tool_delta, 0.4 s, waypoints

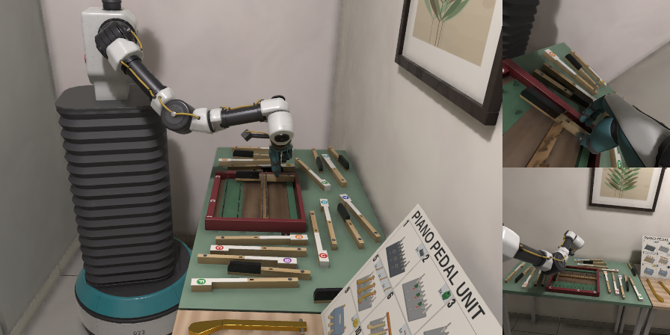R 95 606 1299, 8 100 5, 1 -5 100, 17, tips 15 31 125, 24 63 126, 7 63 126, -10 39 64, -22 39 57. Base. Camera 665, 1 42 91, 100 -2 0

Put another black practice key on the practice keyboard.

R502549467501502502502t500499500i500502500m500501500r500501501l501500502 B500500500
